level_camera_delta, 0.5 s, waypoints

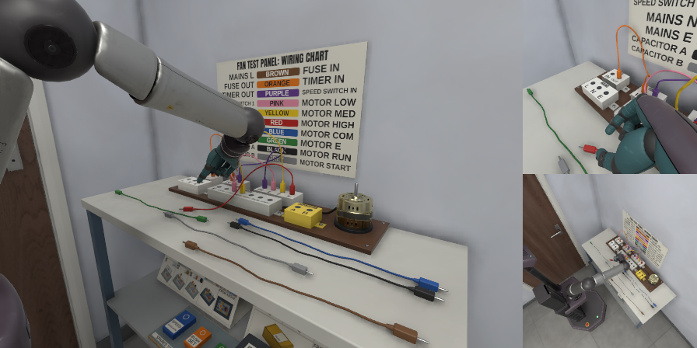R -162 190 700, -64 77 6, 10 0 99, 11, tips 15 28 124, 15 66 125, 6 43 74, -10 40 66, -21 39 59. Base. Camera 302, 0 25 97, 100 0 0

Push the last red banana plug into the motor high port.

R454578522500490500499t500500500i500500500m500500500r500500500l500500500 B500500500
